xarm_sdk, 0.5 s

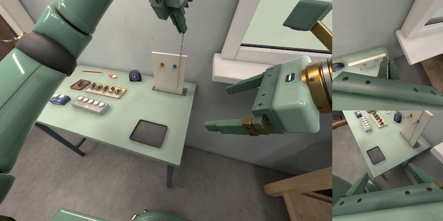R 396 -79 1066, 38 56 -73, 89 -44 13, 110. L 648 41 1155, 54 -38 -75, -58 -81 -1, 5. Camera 205 14 1238, 67 12 -74, 18 -98 0
right.set_servo_cartesian([395.6, -79.1, 1066.4, 170.0, -42.0, 70.4])
right.set_gripper_position(850)
left.set_servo_cartesian([647.7, 41.4, 1155.1, -178.9, -41.5, -36.4])
left.set_gripper_position(39)

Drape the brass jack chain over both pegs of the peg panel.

right.set_servo_cartesian([395.1, -78.9, 1066.3, 170.0, -42.0, 70.4])
left.set_servo_cartesian([669.4, 38.5, 1153.7, -178.8, -42.6, -31.2])
left.set_gripper_position(0)
